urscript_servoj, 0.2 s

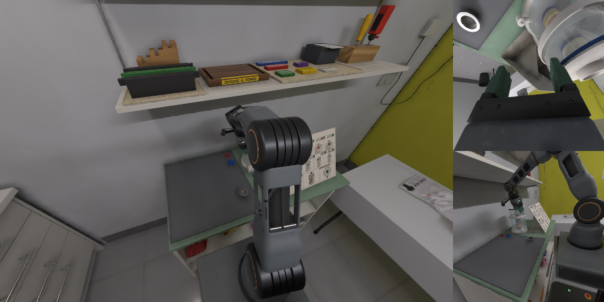R joints 10 19 98 -26 60 -57, 512 -151 263, 3 -39 -92, 86 -45 22, 72. Torso joints 511. Base. Camera 18 139 744, 69 -25 -68, -33 -94 0
servoj([0.1710, 0.3380, 1.7100, -0.4596, 1.0407, -0.9941])
rq_move(59)
set_torso([0.511])
set_base([0.000, 0.000, 0.0000])

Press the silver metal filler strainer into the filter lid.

servoj([0.2274, 0.2783, 1.8434, -0.2862, 0.8834, -1.0826])
set_base([0.000, 0.000, 0.0002])
